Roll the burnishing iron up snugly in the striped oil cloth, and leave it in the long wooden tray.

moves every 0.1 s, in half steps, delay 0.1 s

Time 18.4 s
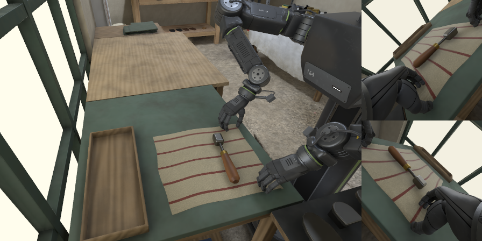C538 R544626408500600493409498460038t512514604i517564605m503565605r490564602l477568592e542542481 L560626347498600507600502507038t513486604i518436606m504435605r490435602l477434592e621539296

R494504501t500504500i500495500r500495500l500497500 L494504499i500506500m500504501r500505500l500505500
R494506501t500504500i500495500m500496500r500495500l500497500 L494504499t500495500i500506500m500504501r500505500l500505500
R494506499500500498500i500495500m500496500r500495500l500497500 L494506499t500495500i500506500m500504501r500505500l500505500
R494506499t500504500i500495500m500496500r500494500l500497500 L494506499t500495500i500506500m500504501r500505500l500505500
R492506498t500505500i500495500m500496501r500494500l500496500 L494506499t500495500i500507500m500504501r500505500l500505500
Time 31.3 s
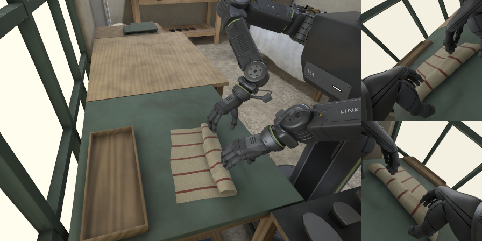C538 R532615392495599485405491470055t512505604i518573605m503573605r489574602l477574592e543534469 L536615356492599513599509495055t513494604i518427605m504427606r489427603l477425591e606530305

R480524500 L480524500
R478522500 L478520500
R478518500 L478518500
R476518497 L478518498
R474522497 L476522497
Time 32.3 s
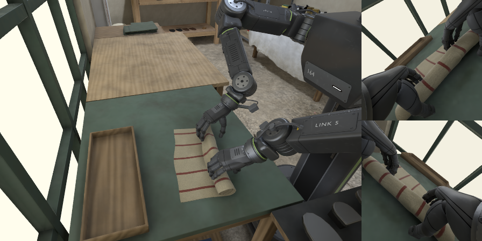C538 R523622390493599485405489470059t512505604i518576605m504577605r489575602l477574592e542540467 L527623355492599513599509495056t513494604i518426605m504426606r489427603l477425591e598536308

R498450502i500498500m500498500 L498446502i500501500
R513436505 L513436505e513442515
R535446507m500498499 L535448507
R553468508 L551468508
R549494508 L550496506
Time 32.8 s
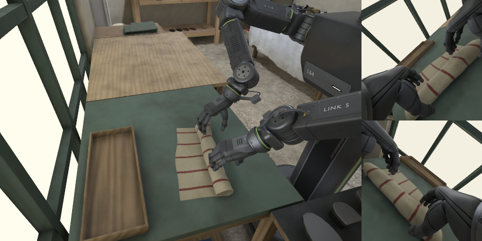C538 R524614391495599485405491470056t512505604i518573605m503574606r489574602l477574592e543535469 L529614356492599513599509495055t513494604i518427605m504427606r489427603l477425591e601528310

R536514505e500504490 L536514505
R510524502i500501500 L512526502
R490528500 L492528500
R480526500 L480524500
R478522498 L476520499
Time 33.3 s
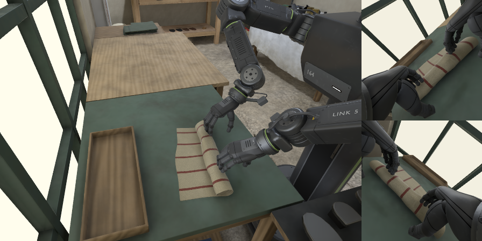C538 R528617391495599486405491471056t512505604i518573605m503573606r489574602l477574592e543535468 L533617356492599513599509495055t513494604i518427605m504427606r489427603l477425591e603531307

R476518499 L476518499
R476522499m500502501 L476518497
R474526499 L474522497
R474530499m500506502 L474528497m499497501
R474534499 L474532497m499495502r500499500
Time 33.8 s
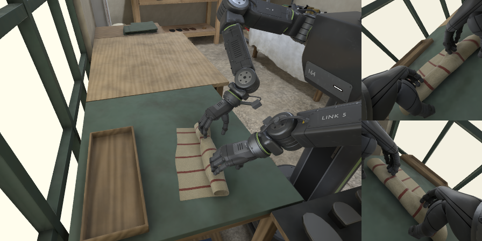C538 R524619391494599485405489470052t512505604i518573605m504567602r489574602l477574592e542538468 L529619356491599512599510495053t513494604i518427605m504431604r489427602l477425591e599533308

R476540499m499510504 L478536496m499493503
R480540500m498512505r500501501 L482536497m499490504r500499500
Rm498513505 Lm499489505
Ri500499500m498513506r500499501 Lm498487506r500498500
Ri500498500m497513506 Lm498486506
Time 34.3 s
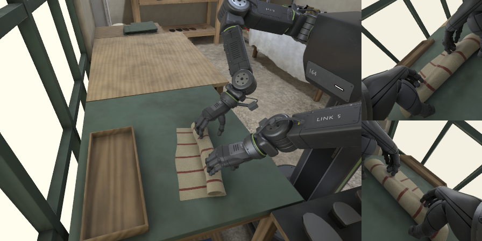C538 R521620390491598484405487470054t512505604i518575605m504568601r489575602l477574592e542540467 L525620355488599512599513495052t513494604i518427605m504433601r490427602l477425591e597535309

Ri500497501m497511507 Lm498485507
Ri500496501r500497501 Lm498485507
Ri500494501m498507507r500496501 Lm499487507r500501500
Ri500488501m498500504r500492501 Lm500499502
Ri500496500m501494499r500498499 Lm501507498
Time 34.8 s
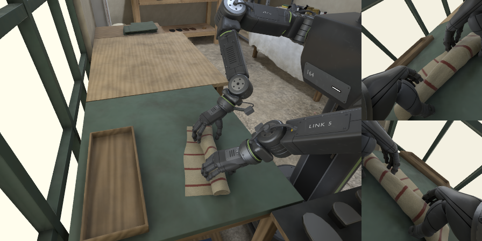C538 R519625390494599486405490470060t512505604i518573606m502582608r489574603l477574592e542542467 L524625355491599512599510495060t513494604i518426605m502417608r490426602l477425591e596537309

Ri500501500m502493498 Lm501509497
Rm502493497r500502499 Lm501508498
hold
Ri500501499
hold
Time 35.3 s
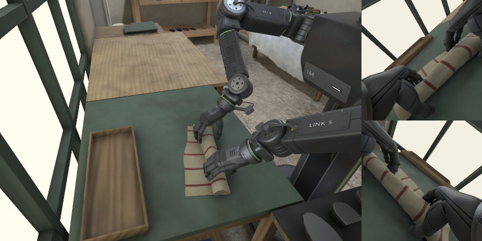C538 R520624390495599486405491470056t512505604i518573606m503574605r489573602l477574592e542541467 L525624355492599513599509495055t513494604i518427605m503426606r490426602l477425591e596536310

hold
hold
hold
R502482500 L502482500
R504464501 L504464501
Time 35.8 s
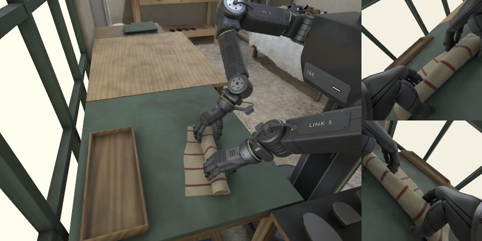C538 R520624390495599486405491470056t512505604i518574605m503573605r489574602l477574592e542541467 L524624355492599513600509495055t513494604i518427605m503427606r490426602l477425591e596536310

R506448501 L508448502
R511444504 L511444504
R522454504 L522452504
R531468506 L531468506
R527482505 L527484505
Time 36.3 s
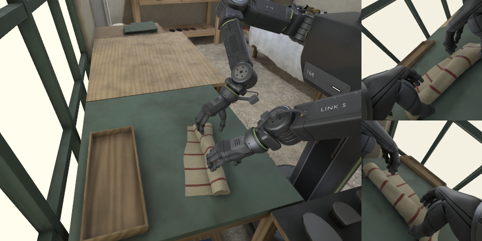C538 R522614390495599485405491470056t512505604i518574605m503573605r489574602l477574592e543535469 L527614355492599513599509495055t513494604i518427605m503427606r490426602l477425591e600528311

L516492503
hold
hold
L502500502
R504500501 L504500503
R512502502e501496494 L512502502
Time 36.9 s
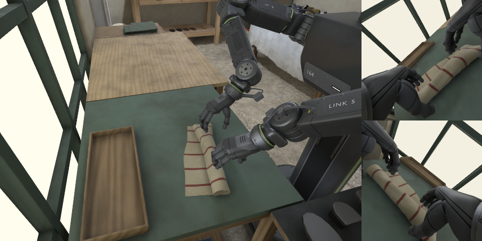C538 R525613391495599486405491470056t512505604i518574605m503573605r489574602l477574592e544533470 L529613356492599513599509495055t513494604i518427605m503427606r490426602l477425591e602526310

R520504504 L520504504
R522510504 L522510504
R518518503 L518518503
R502524502 L502524500
R488526500 L488526500
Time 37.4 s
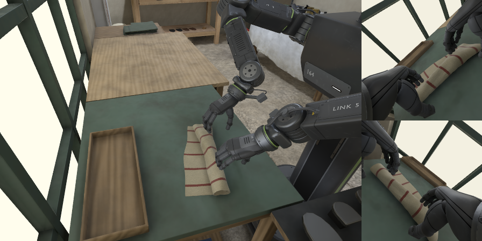C538 R528614391495599486405491470056t512505604i518574605m503573605r489574602l477574592e544533469 L532614356492599513599509495055t513494604i518427605m503427606r490426602l477425591e603528308

R478524498 L480522498
R478522500 L478520500
R476518499 L478518500
R478516500 L476518499
R476518499i500499501 L476520497
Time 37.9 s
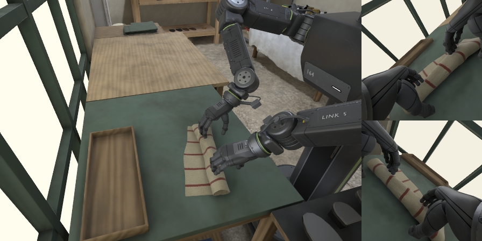C538 R524619391495599486405491470056t512505604i518574605m504573605r489574602l477574592e543537468 L529619356492599513599509495055t513494604i518427605m504427605r490426602l477425591e600532308

R476524497 L476522497
R478528498m499502502 L478524498
R482528500m499503503 L482522498
R485512501m499500503 L484502499m500501499
R490486500i500496500m499498502r500499500 L486474499
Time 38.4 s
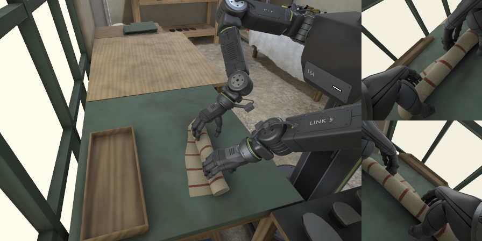C538 R519621390493599485405489471058t512505604i518577605m504575604r489575602l477574592e542540467 L524622355492599513599509495056t513494604i518426605m503426606r490426602l477425591e596535310

R498450502i500497500m500499500 L496446501
R512436502m500499499 L511436504
R535446507i500499500 L535446507e532464492
R553468508e509468504 L553468508m500500501
R552496506i500501500 L552494506
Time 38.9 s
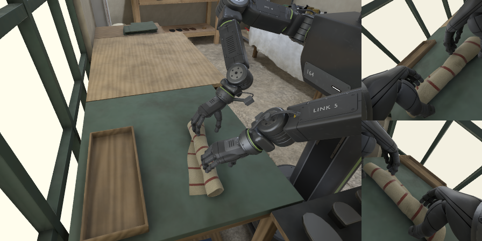C538 R519615390495599485405491470055t512505604i518572605m503573605r490574602l477574592e543535469 L524614355492599513599509495055t513494604i518427605m503427605r490426602l477425591e598528312

R534514505 L536514505
R510526502 L510526502
R489526502 L490528500
R480524500 L480524500
R478522500 L478520500
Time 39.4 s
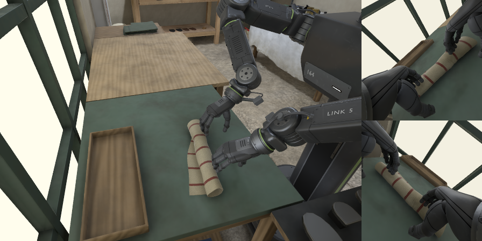C538 R525617391495599486405491470056t512505604i518573605m503573605r490574602l477574592e543535468 L529617355492599513599509495055t513494604i518427605m503427606r490426602l477425591e601531308

R478518500 L478518500
R476520499 L476518497
R474524499 L474520497
R472530497m500503502 L472526497m500498500
R474536497i500503500m500504503 L474532497m499496501
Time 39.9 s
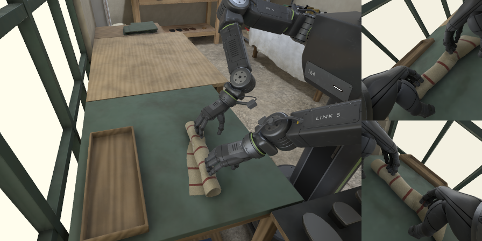C538 R520619390494599485405489470053t512505604i518571605m504570603r490572602l477574592e543538467 L525619355491599512599510495054t513494604i518427605m504429605r490428602l477425591e597534310

R474538499m500506503 L476534497r499497501
R474526499i499505500r500503501 L476520495m499494502r499495502
R472506497i499506500m499508504r499504501 L476502495i500499500m499493503
R480484498i499506500m499509504 L482480497m499492503r499494502
R498464502i499505500 L500460500m499493502r499495501
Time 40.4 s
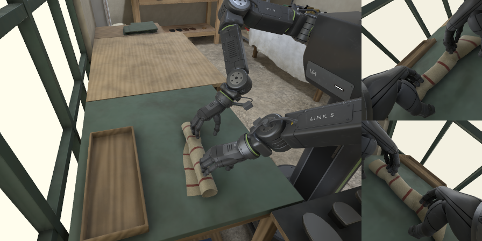C538 R517619390491598485405487470053t512505604i518571605m504570603r490572602l477574592e542539467 L521619355489599512599512495053t513494604i518427605m504430604r490429601l477425591e595534312

R531458506i500503500m499507502 L531456506e530464492
R559464510i500499500m499501500r500499500 L559462510m500501499r500501499e542484474
R562488508i501497500m500496498 L561488510m501503499r501503499
R538512505 L538510505m501504499
R508526502m501496499 L508528502
